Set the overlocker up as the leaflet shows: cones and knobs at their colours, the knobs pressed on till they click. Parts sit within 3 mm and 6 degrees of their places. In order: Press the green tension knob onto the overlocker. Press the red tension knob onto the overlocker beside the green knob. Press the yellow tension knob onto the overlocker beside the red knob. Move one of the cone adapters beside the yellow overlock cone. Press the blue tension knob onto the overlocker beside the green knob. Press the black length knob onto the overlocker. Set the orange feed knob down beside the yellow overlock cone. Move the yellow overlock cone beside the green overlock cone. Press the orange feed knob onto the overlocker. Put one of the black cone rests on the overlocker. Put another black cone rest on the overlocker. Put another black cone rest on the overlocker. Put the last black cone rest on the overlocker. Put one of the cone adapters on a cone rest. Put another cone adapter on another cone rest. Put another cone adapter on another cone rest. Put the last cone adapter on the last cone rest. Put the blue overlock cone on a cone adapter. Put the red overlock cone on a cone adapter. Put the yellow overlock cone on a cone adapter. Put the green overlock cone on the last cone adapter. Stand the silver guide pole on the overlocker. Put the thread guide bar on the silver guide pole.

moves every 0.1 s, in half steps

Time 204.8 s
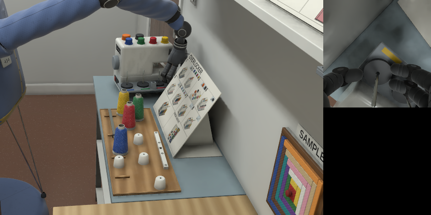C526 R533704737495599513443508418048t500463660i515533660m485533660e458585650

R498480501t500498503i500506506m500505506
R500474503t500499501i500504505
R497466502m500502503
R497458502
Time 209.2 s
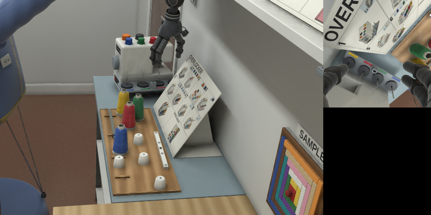C526 R521663699498599511430507429107t500431677i515560678m485561678e438557618

R471502418497510500500t500508500i500488500m500489500
R470506417496508501500t500508500i500488500m500489500
R470510414496510501500t500509500i500488500m500488500
R470512414497510500500t500509500i500488500m500488500
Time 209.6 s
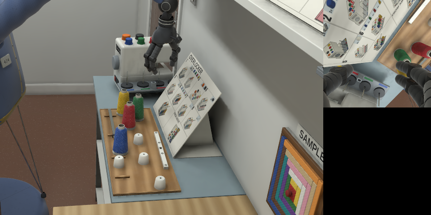C526 R515665680500600509425506434082t500441677i515545678m485547678e432555601

R469514412497510500500t500510500i500488500m500488500
R468514411496512501500t500509500i500488500m500488500e487522419
R468514411496512501500t500511500i500489500m500488500e487528419
R471516411497510502500t500512500i500495500m500494500e480520426
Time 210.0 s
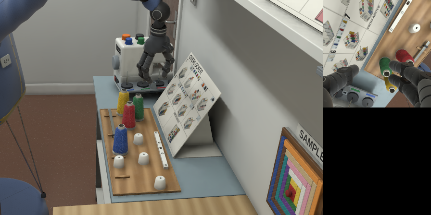C526 R508669660500600508420505441056t500454677i515531678m485533678e427559583

R471514411496510501500t500512500i500497500m500495500e481528424
R469514412496512501500t500512500m500497500e484538418
R469516412496512501500t500503499i500496499m500496499
R471514411496512501500t500511497i500489498m500489497
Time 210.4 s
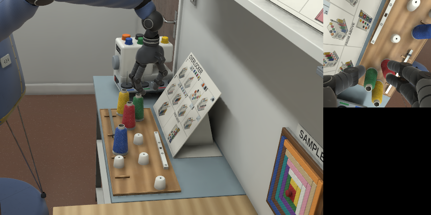C526 R502673641501600506415504448041t500465676i515528678m485529678e422565565

R469512412496512501500t500503500i500499500m500498500
R469514412496510501500t500511498i500495499m500494499
R469514412496510501500t500499501i500505501m500505501e460516443
R469516412496512501500e458516444
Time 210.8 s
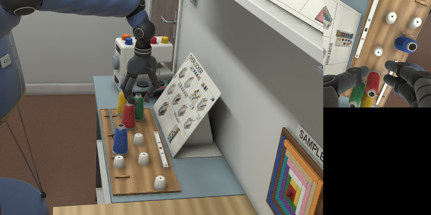C526 R495677621501600504411503455031t500472675i515526677m485525677e413568551

R470516414497512500500i500505501m500505501e458520444
R472518415496510501500
R473520420496508501500
R474526421496510501500
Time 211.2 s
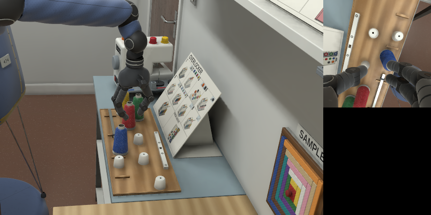C526 R489682603501600502408502462037t500469676i515529678m485529678e403573539

R473534420497510502500e466534450
R473542424497510500500e467534455
R476550430497508500500
R479558440496508501500
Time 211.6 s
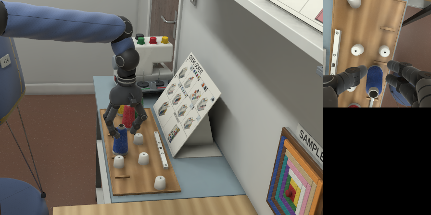C526 R484692586501600501405501468037t500469676i515529678m485529678e395580528

R483564455496508501500
R490558475497506500500
R494546489497504500500e507524489
R496522498e506510498
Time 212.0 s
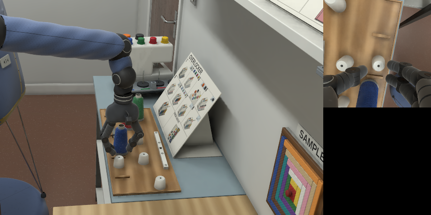C526 R482704581500600500404500472037t500469676i515529678m485529678e395588524

R497504502e502504499
hold
hold
R498510501e504528486
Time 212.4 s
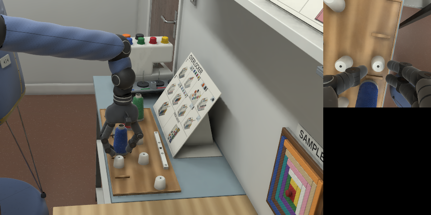C526 R482705581500600499404500472037t500469676i515529678m485529678e395587524

R497526500e510550477
R499534498501500502500
R498530501
R498522504
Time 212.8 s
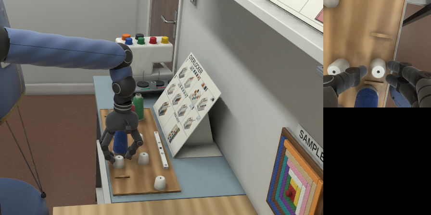C526 R482711581499600500404499472037t500469676i515529678m485529678e398595521

R497516502
hold
R498500501
R498498501
hold
Rt500503500i500496500m500496500
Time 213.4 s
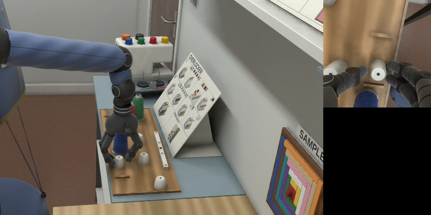C526 R482714581500600500404500472037t500469676i515529678m485529678e398596521

Rt500504500i500495500m500495500
Rm500495500
Rt500504500i500495500m500495500
Rt500504500
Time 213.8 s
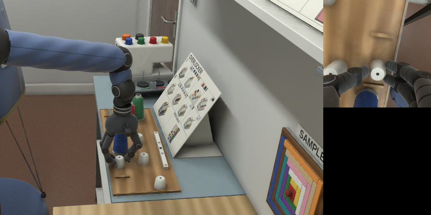C526 R482714581500600500404500472029t500473676i515525678m485524678e398596521

hold
Rt500509497i500494498m500492497
Rt500518493i500486495m500484494
Rt500521491i500484494m500482493
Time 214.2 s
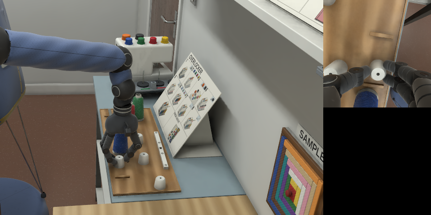C526 R482714581500600500404500472023t500476676i515520677m485522678e398596521

Rt500518493i500488495m500484494
Rt500516494i500489496m500484495
Rt500511497i500493498m500488497
R498494501
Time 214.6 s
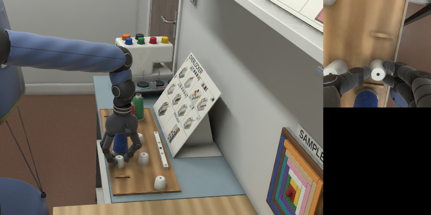C526 R482714581500600500404500472022t500476676i515520677m485522678e398596521

R497478502
R498458504t500510496i500494498m500490496
R499432508499502498500t500509497i500495499m500490497e487474506
R498412514t500508497m500491497e486464511
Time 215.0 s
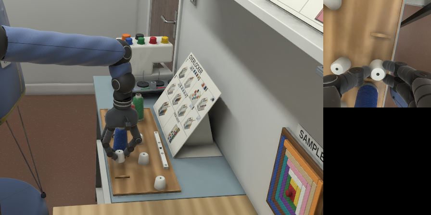C526 R482706581500600500404500473023t500476676i515520677m485522678e396593521

R497400528500502500500e489456519
R498398542501504502500i500495498e498452527
R499408560t500509497e510452535
R499418577498502501500t500511497i500494498m500490497e519452541
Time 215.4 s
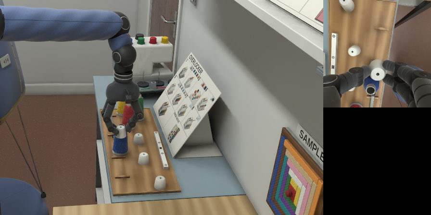C526 R482685590501600500403501475023t500476676i515520677m485522678e395582527

R498436591498504501500t500511496m500489496e529456546
R496450602e534462550
R496466608501502502500e538468552
R497478609501504502500e544474552
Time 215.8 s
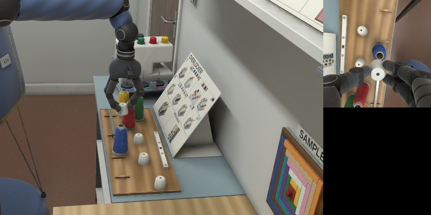C526 R482675610500600499403500477022t500476676i515520677m485522678e402572539

R495488611e546480553
R495494613502502499500e549484556
R495496613502504499500e550486557
R497496612e550488560
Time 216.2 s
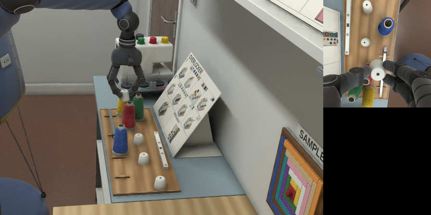C526 R481673634501600499402500480022t500476676i515520677m485522678e413567552

R497496612503502500500e549492563
R496496615503502500500e548492567
R495496613503504500500e547492570
R495496613503504500500
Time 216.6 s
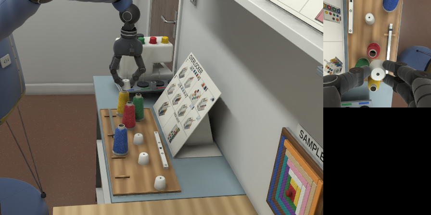C526 R481673658500600499402500482022t500476676i515520677m485522678e423563569

R497494612502504499500
R497496612e543496578
R497498612502502499500e540496583
R495498613503502500500e537500583
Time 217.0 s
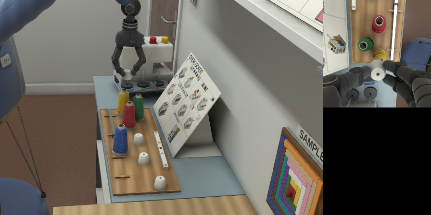C526 R481672682500600499401500484022t500476676i515520677m485522678e432561587

R495498613503504500500e537504586
R495502611e535506587
R496506608502502499500
R495512603502502499500
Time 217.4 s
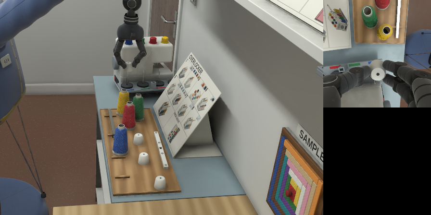C526 R480673706500600500401500486022t500476676i515520677m485522678e439561607

R496520579
R497524551
R497516525
hold
